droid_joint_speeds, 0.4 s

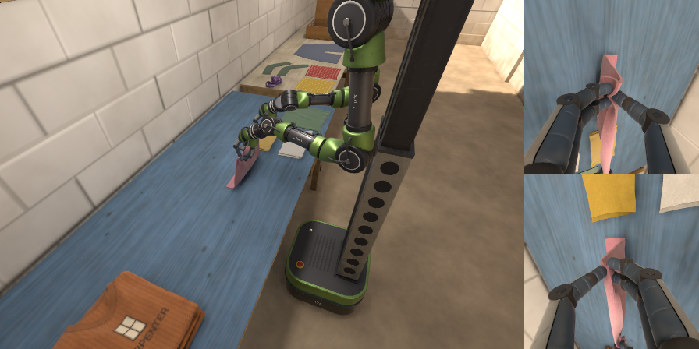R joints -27 -15 106 -37 -41 -136, 475 -93 993, 34 0 -94, -94 0 -34, 0, tips 0 -14 145, 12 3 147, -12 2 147. L joints -19 -17 108 -28 -35 -147, 476 134 992, 35 0 -94, 94 -1 35, 0, tips 0 9 145, 12 -7 147, -12 -6 147. Torso joints 836. Base. Camera 26 976 1725, 29 -69 -67, -93 -37 -2

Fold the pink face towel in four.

[-0.14, -0.15, -0.09, -0.44, 0.14, 0.51, 1.00, 0.000, 0.000, 0.000, 0.000, 0.000, 0.000, 0.000, 0.000, 0.000, -0.10, -0.15, -0.08, -0.40, 0.19, 0.46, 1.00, 0.000, 0.000, 0.000, 0.000, 0.000, 0.000, 0.000, 0.000, 0.000, 0.000, 0.000, 0.000, 0.000]
